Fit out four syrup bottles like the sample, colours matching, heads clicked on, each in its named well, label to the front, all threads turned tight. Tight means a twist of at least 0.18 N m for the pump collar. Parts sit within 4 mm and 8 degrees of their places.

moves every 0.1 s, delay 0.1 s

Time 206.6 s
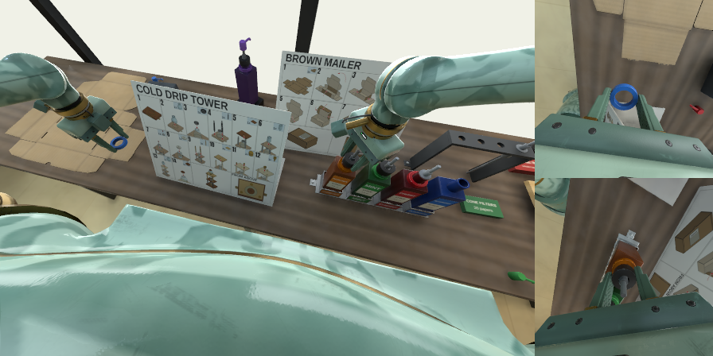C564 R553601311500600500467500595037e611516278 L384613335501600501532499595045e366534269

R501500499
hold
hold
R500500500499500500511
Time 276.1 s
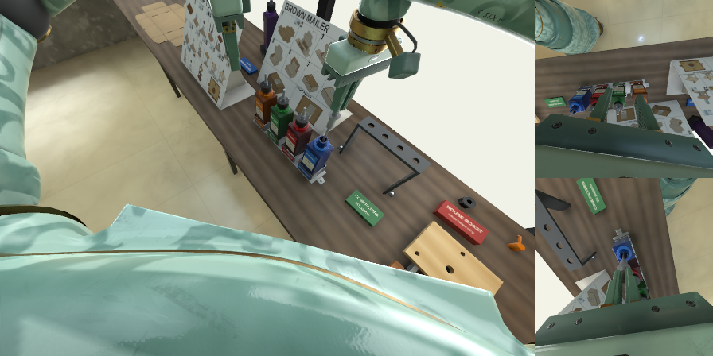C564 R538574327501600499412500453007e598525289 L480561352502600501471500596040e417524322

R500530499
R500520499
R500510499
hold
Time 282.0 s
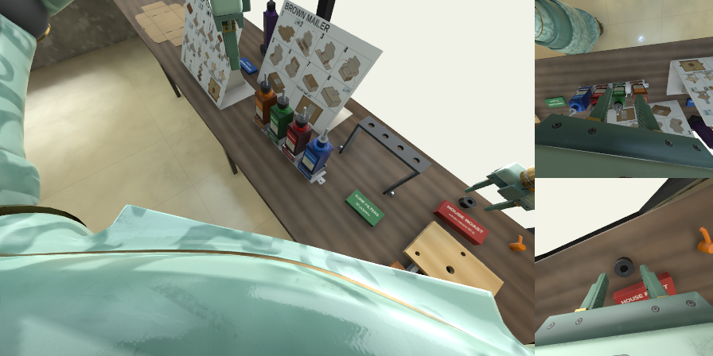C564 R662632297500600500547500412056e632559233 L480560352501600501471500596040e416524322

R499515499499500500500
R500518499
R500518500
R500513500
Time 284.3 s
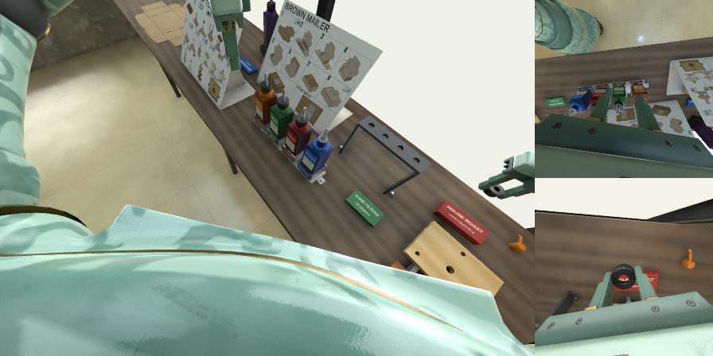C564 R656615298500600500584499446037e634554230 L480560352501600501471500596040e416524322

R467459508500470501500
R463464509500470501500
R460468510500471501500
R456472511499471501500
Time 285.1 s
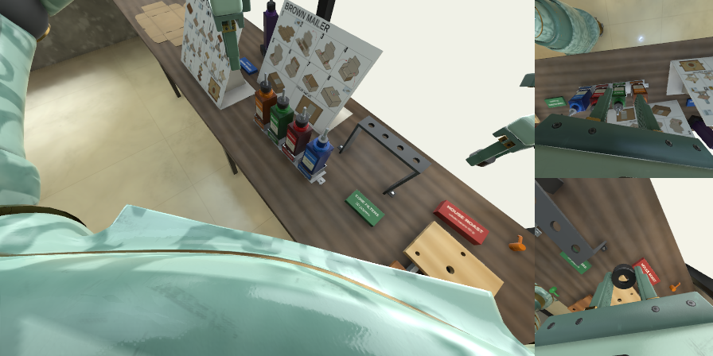C564 R620589307501600500594500533037e634549237 L480560352501600501471500596040e417524322

R451487513500470501500
R450489513500470501500
R450491512500471500500
R450493512500471500500
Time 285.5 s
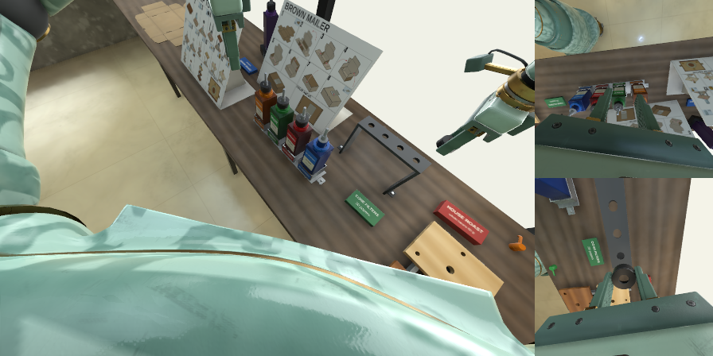C564 R599584312500600499570500572037e630551249 L480560352501600501471500596040e417524322

R451494512500472501500
R450496512500472501500
R450497513500471500500
R450498512500471500500e474499534
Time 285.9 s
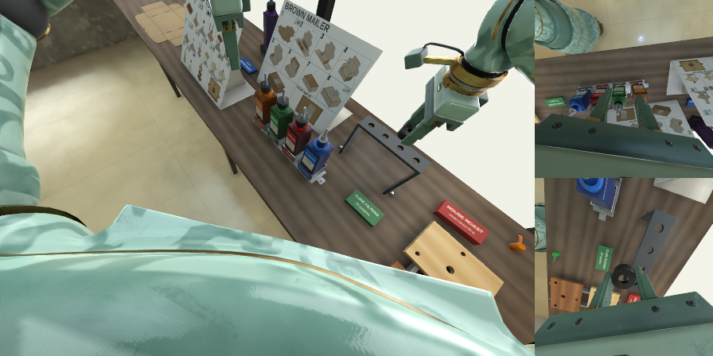C564 R576582318500600499532501595037e622552265 L480560352501600501471500596040e417524322

R450498512500471501500e471501532
R450499512501471501500
R450501512501473501500
R453504512500481500500
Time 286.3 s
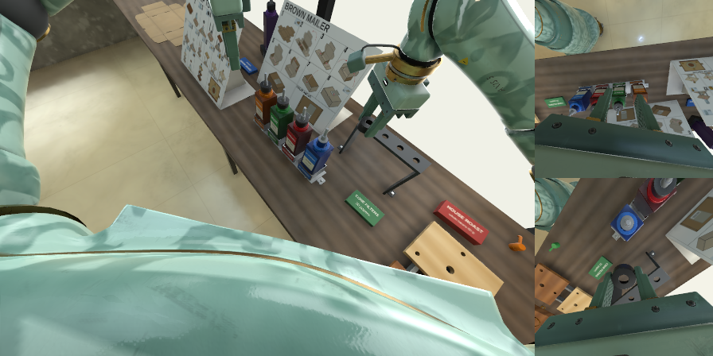C564 R554582323500600499487501599037e608552280 L480560352501600501471500596040e417524322

R458506510500491500500
R471507507501497500500
R485507503
R495505501
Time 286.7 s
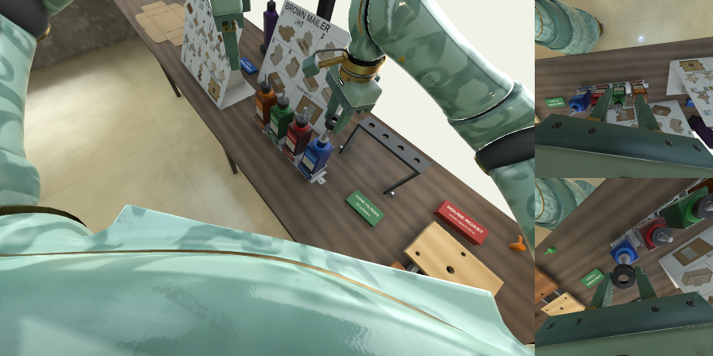C564 R539584327501600499474501596037e594555289 L480561352502600501471500596040e417524322

hold
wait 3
R500500499
hold
R501499499
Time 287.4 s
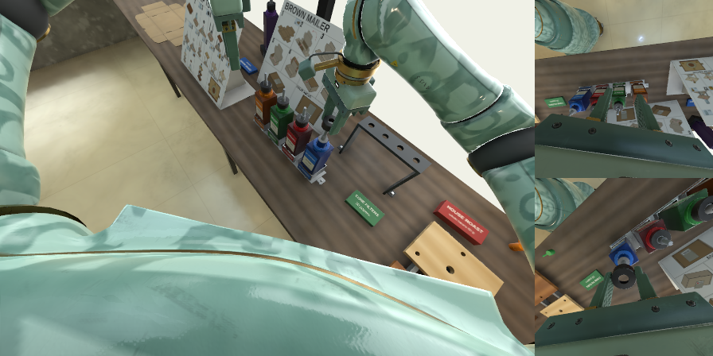C564 R538586328501600500474501597037e593556289 L480560352502600501471500596040e417524322

R501499499
hold
hold
R500505500500500501500
R500511500
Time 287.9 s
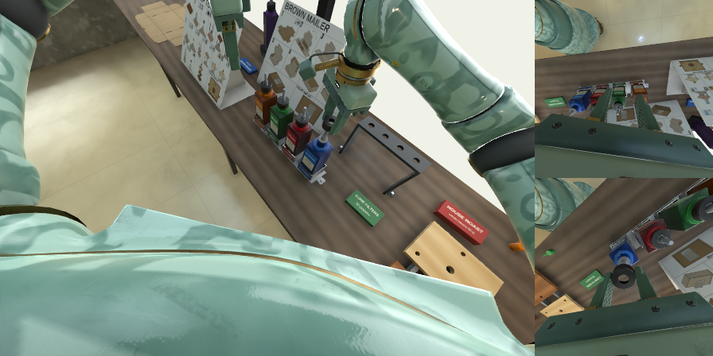C564 R538585327501600500474501597037e593556289 L480560352502600501471500596040e417524322

R500519500e494522494
R499525499
R499522499
R500514500500503500500
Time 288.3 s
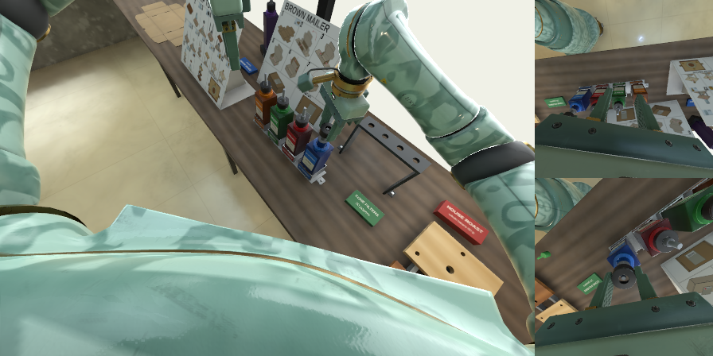C564 R538594328500600499474501597037e591565286 L480561352502600501471500596040e417524322

R500508499500522500500
R500504499500542500500
R500501499500550500500e508489502
R500501499500551500500
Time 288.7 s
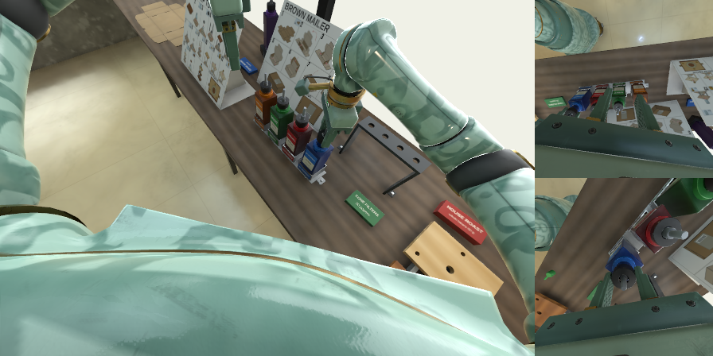C564 R538598328500600500517500598037e592565285 L480561352502600501471500596040e417524322

R500501499500551500500
R500501500500551500500
R500501499500552500500e505489502
R500501499500552500500
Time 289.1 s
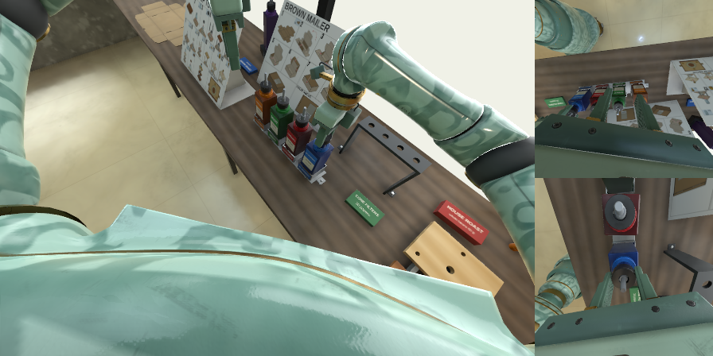C564 R538599327500600500576500565037e595560286 L480560352502600501471500596040e417524322

R500501500500551500500
R499501500500552500500
R499502500500552500500
R500502500500552500500e503490501
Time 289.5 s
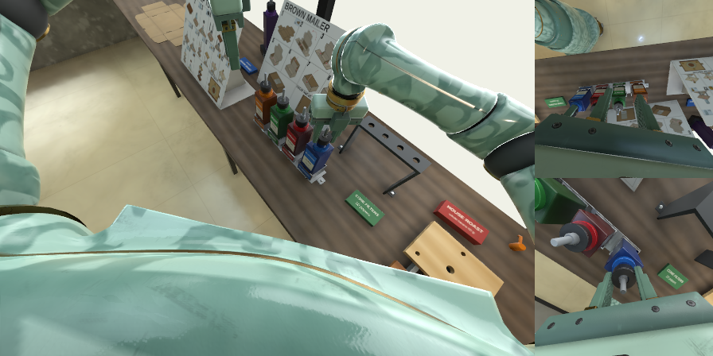C564 R538599327500600500600500491037e597554287 L480560352501600501471500596040e417524322

R500503500500552500500
R500503500500551500500
R500503500500552500500
R500503500500552500500
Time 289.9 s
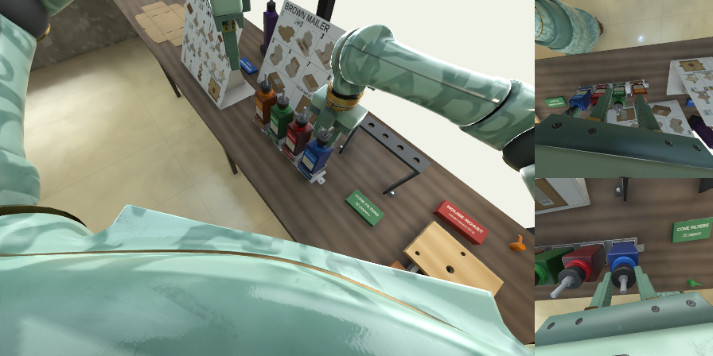C564 R538600328500600500563500422037e598548288 L480560352502600501471500596040e417524322

R500503500500551500500
R500503500500551500500
R500503500500552500500e500492501
R500503500500552500500
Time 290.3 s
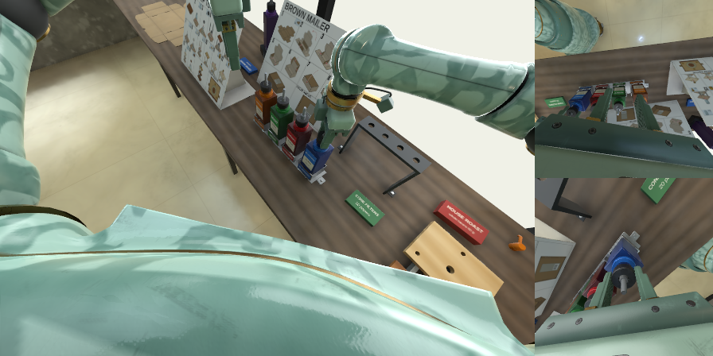C564 R538600328500600500488500401037e599542289 L480560352502600501471500596040e417524322

R500503500500552500500
R500503500500552501500
R500503500500552501500
R500503500499551500500
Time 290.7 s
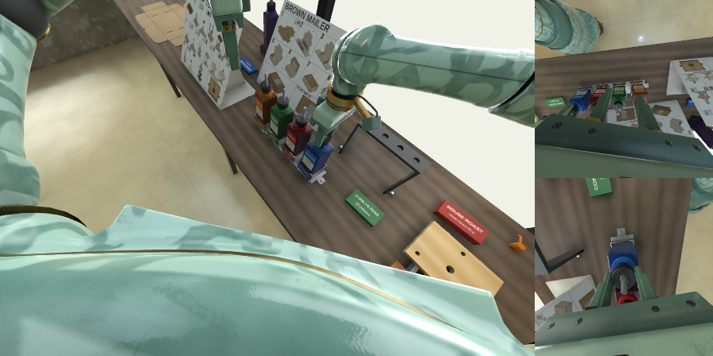C564 R538600328500600500420500440037e599536290 L480560352502600501471500596040e417524322

R500503500499551500500
R500502500500552500500
R500502500500552500500
R500502500500552500500
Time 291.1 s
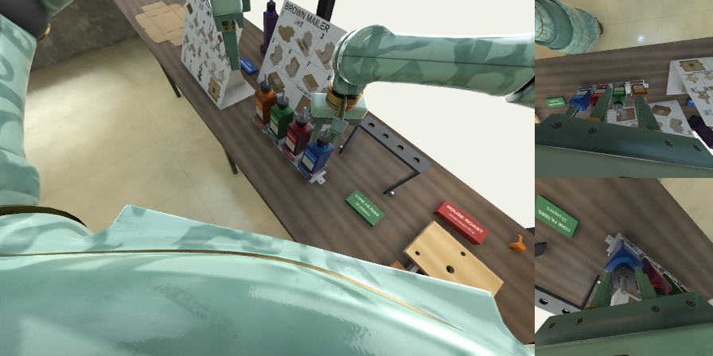C564 R538600328500600500403500525037e597528290 L480560352501600501471500596040e417524322

R500502500500551500500
R500502499500552501500
R500502499500552501500
R500501500499548500500
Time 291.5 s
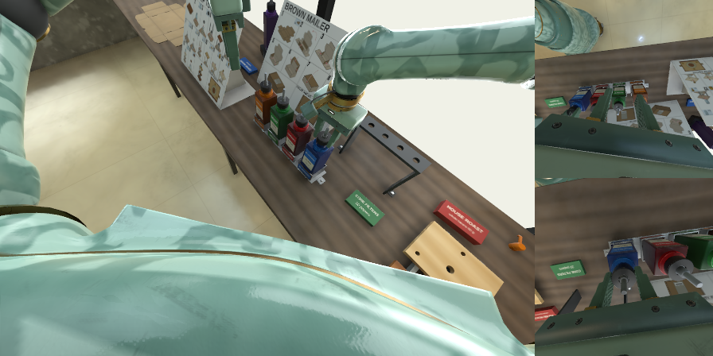C564 R538600328500600500442500581037e596523290 L480560352502600501471500596040e417524322

R500501500500529500500
R499501499500509500500
hold
hold
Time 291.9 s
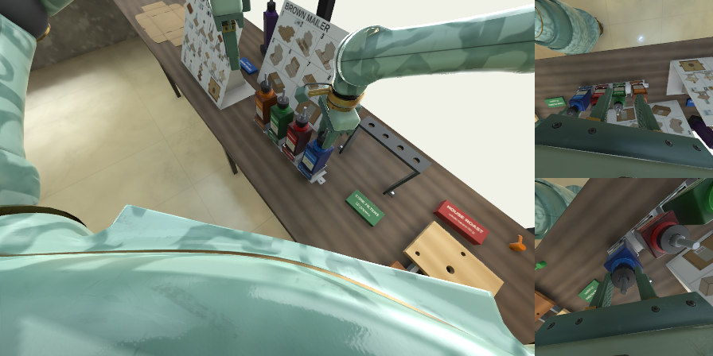C564 R538600328500600500484500599037e595519290 L480560352502600501471500596040e417524322

R500501500500500500511
hold
hold
hold
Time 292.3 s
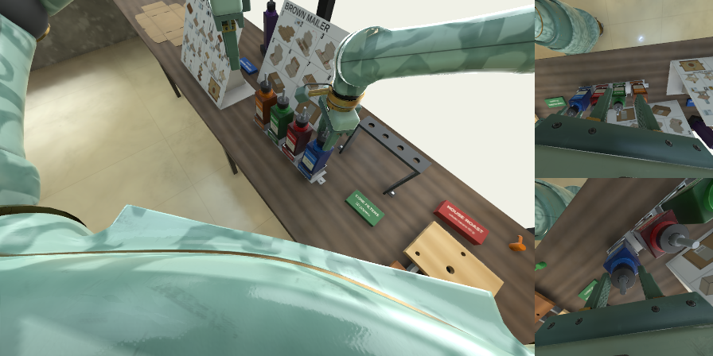C564 R539600328500600500485500599048e595519290 L480560352502600501471500596040e417524322

R499499499500496500500
R499499499500477500500
R500499499500458500500
R500500499500450500500e507519499
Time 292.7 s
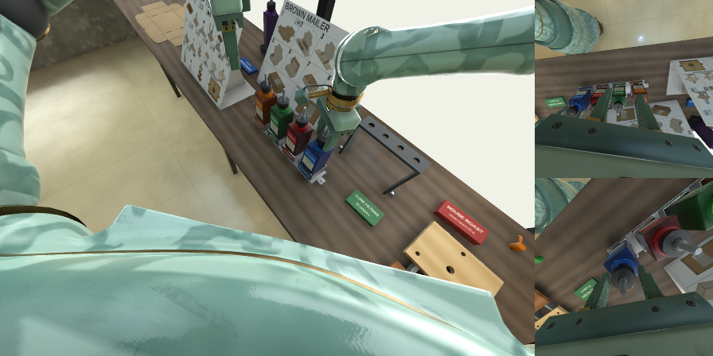C564 R538600328500600500470500595048e595521290 L480560352502600501471500596040e417524322

R500500500500448500500
R500500500500448500500
R499499499500449500500
R500499499500449500500
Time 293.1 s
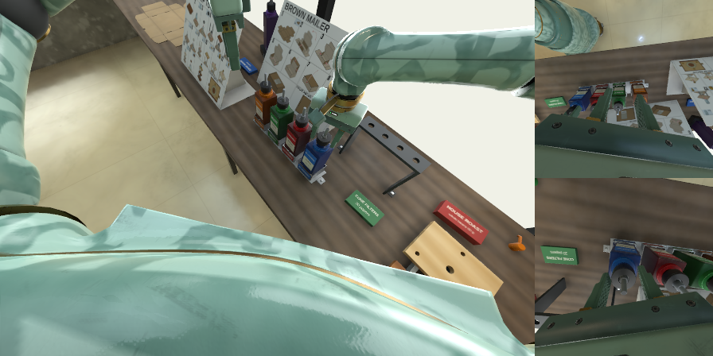C564 R538600328499600499407500537048e598530290 L480561352502600501471500596040e417524322

R500500500500449500500
R500500500501449500500
R500499500501448500500
R500499499500448500500
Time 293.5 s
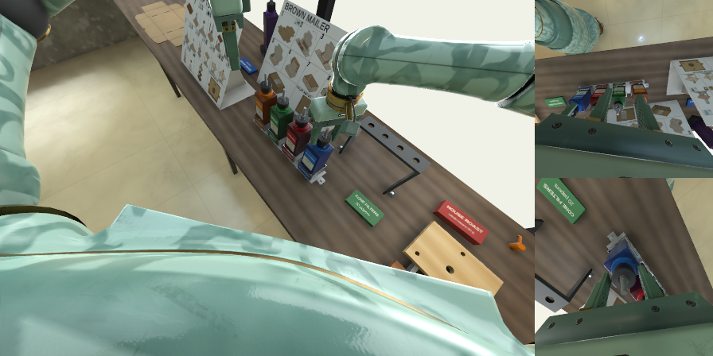C564 R538600328500600499405500469048e598534290 L480561352502600501471500596040e417524322

R499500499500448500500
R499500499500449500500
R500500499500449500500e499516499
R500500499501449500500
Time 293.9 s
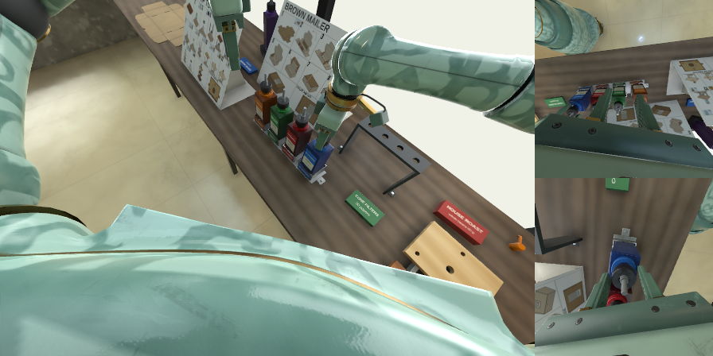C564 R538600328500600499456499410048e599540289 L480561352502600501471500596040e417524322

R500500500501448500500
R500500500500448499500
R499499499500448500500
R499499499500449500500
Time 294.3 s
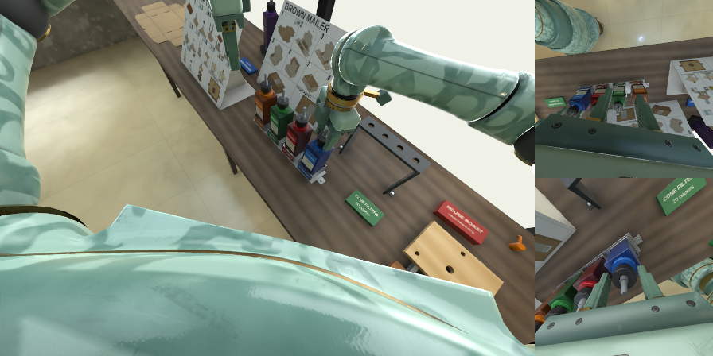C564 R538600328500600499534499406048e598546289 L480561352502600501471500596040e417524322

R500500500501449500500e497517498
R500500500501449500500
R501500499500448500500
R500500499500448500500
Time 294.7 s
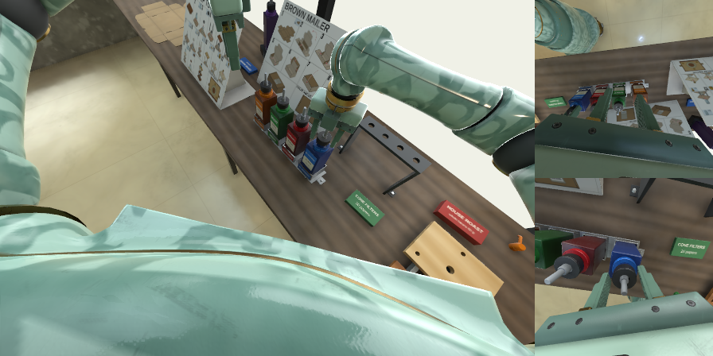C564 R538600327500600500594500467048e597554287 L480560352502600501471500596040e417524322

R500500499500448500500
R500499500500448500500e494516497
R499500500500449500500
R499500499500448500500
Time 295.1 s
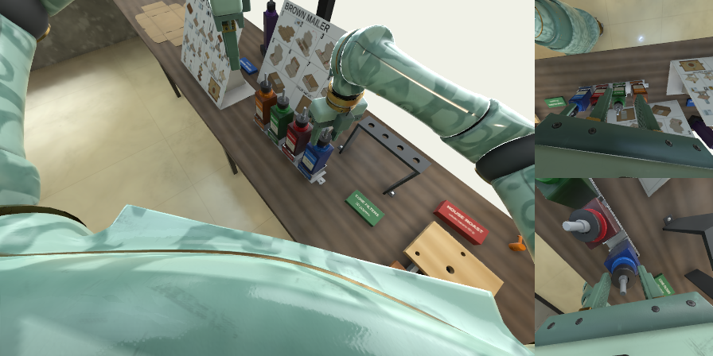C564 R538600328500600499593500536048e595559287 L480561352502600501471500596040e417524322

R500500499500448500500
R500500499500448500500e493516497
R500499499501449500500
R500499499500448500500
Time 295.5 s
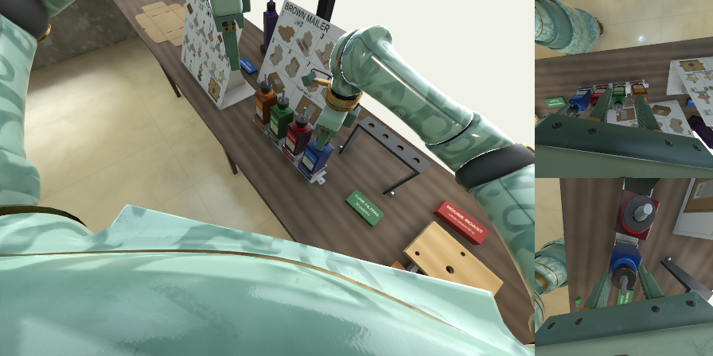C564 R538600327500600499539501592048e592565285 L480561352502600501471500596040e417524322

R500500500500451500500
R500500500500470500500
hold
hold
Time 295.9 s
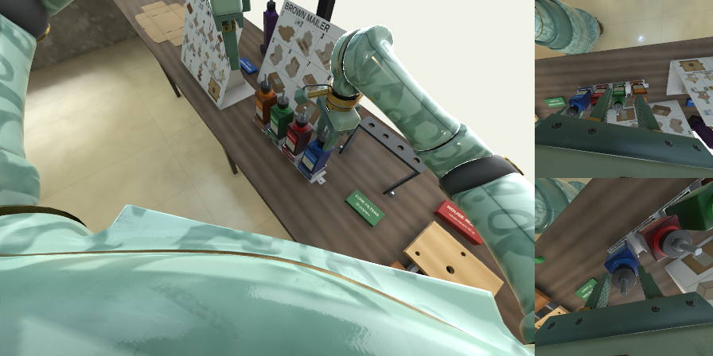C564 R538600327500600500475500597048e590570284 L480560352502600501471500596040e417524322

hold
R500500499500500500486
hold
hold
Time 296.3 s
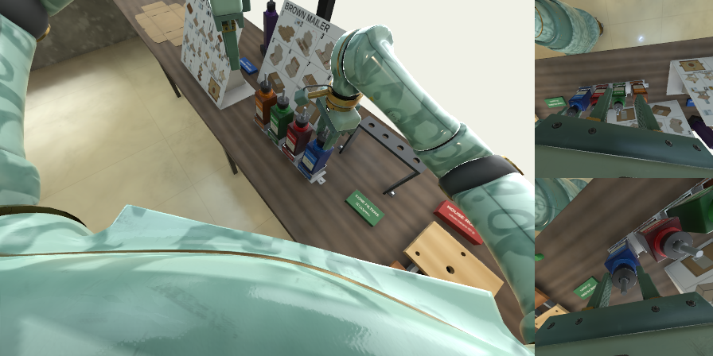C564 R538600327500600499474501597036e590570284 L480560352502600501471500596040e417524322

hold
R500499500500512500500e500500500
R500500500500533500496
R499500500501547500500
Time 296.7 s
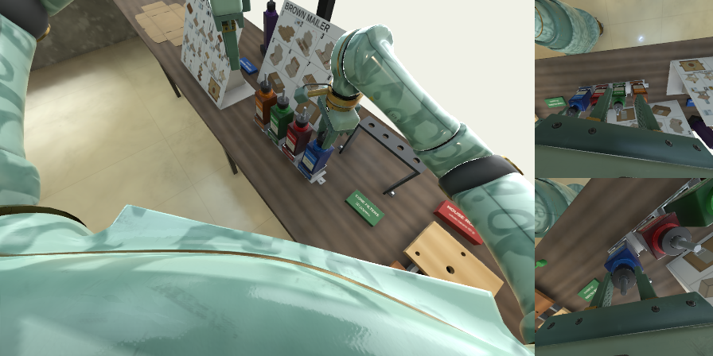C564 R538600327500600499488501599036e590570284 L480560352502600501471500596040e417524322

R500500500500552500500
R500500500500552500500e507487502
R500499500500551500500
R499500500500551500500
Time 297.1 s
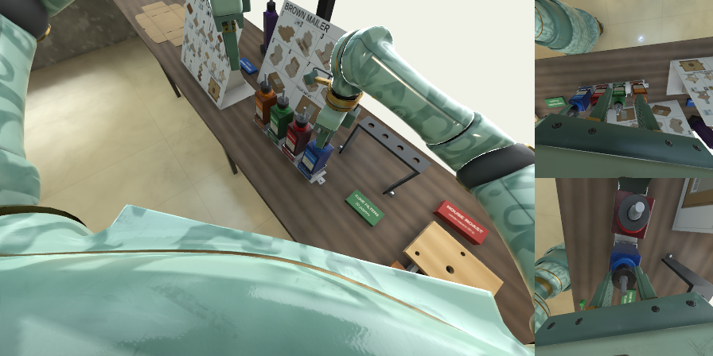C564 R538600328500600500570500572036e594563286 L480561352502600501471500596040e417524322

R499500500500552500500
R500500500500552500500e505489502
R500500500500552500500
R500500500500551500500
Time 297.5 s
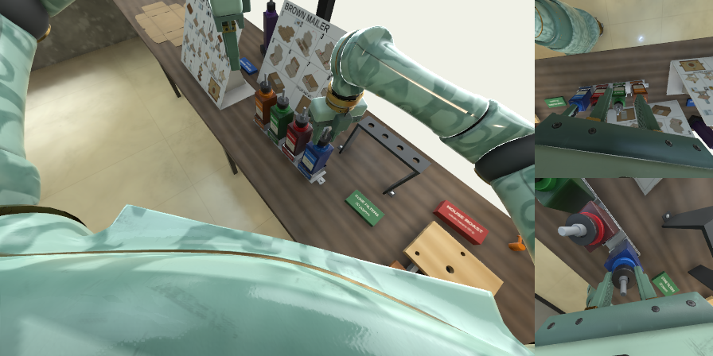C564 R538600328500600500599500510036e596558287 L480561352502600501471500596040e417524322

R500500500500552500500
R499500500500552500500
R499500500500552500500
R500500499500552500500e502490501
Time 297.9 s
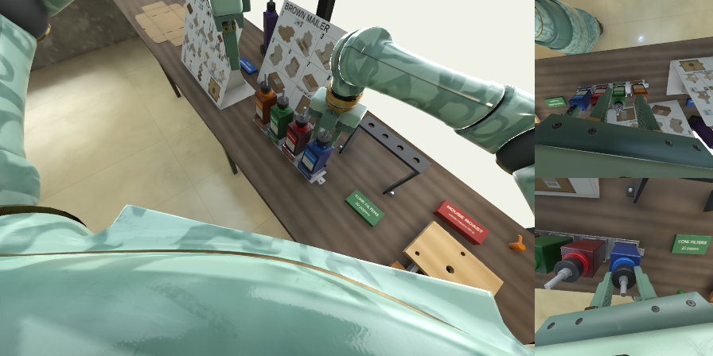C564 R538600328500600500570500428036e598549288 L480560352501600501471500596040e416524322

R500500499500552500500
R500500500500551500500
R499500500500551500500
R500500500500552500500
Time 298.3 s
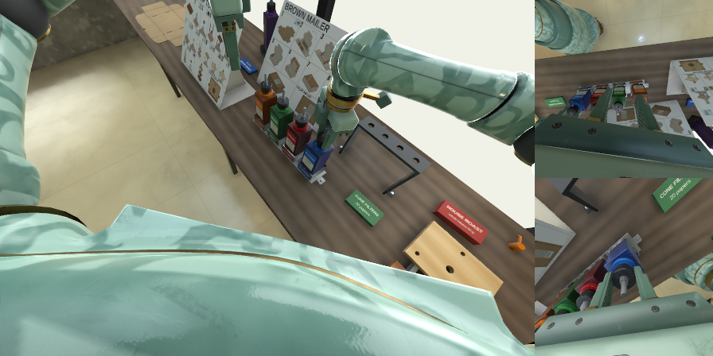C564 R538601328501600500508500400036e598546289 L480561352502600501471500596040e417524322

R500500500500552500500
R500500500501552500500
R500500500501552500500
R500500500500552501500e500490501
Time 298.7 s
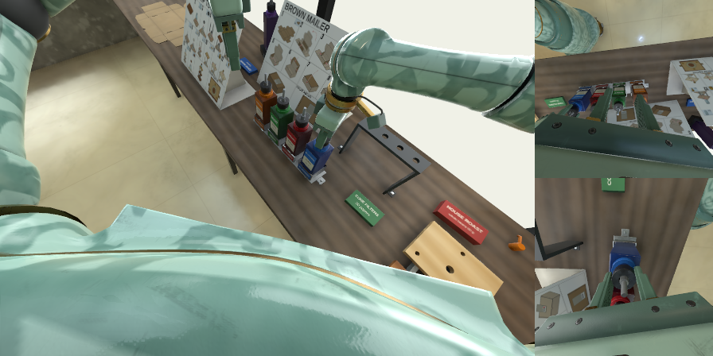C564 R538601328501600500434500425036e599539289 L480561352501600501471500596040e417524322

R500500500500551500500
R500500500500552500500
R500500500500552500500
R500500500500551500500
